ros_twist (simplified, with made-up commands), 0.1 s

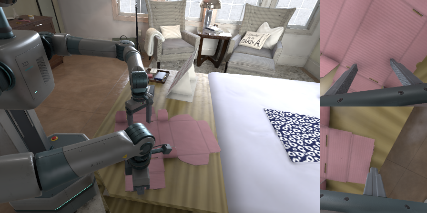R 620 -425 26, 0 0 -100, 14 -99 0, 0. L 594 -85 27, 0 0 -100, -72 -69 0, 100. Base. Camera 657 -763 641, 4 81 -59, 100 -2 4

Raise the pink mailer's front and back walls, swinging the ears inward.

right_twist: {linear: {x: 0.034, y: -0.010, z: -0.033}, angular: {x: -0.01, y: 0.00, z: 0.09}}
right_gripper: {position: 0.000}
left_twist: {linear: {x: 0.003, y: -0.031, z: -0.036}, angular: {x: -0.01, y: -0.01, z: 0.08}}
left_gripper: {position: 0.100}
cmd_vel: {linear: {x: 0.000, y: 0.000}, angular: {z: 0.00}}
